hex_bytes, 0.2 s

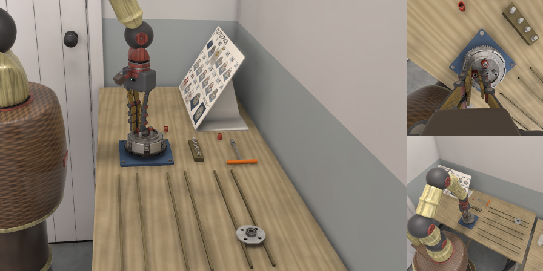R -160 631 1345, 0 100 -1, 82 -1 -57, 15. Base. Camera 1544, 3 44 90, 100 -6 0

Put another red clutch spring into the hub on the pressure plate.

7FF7FE8087F4806800C69800800800
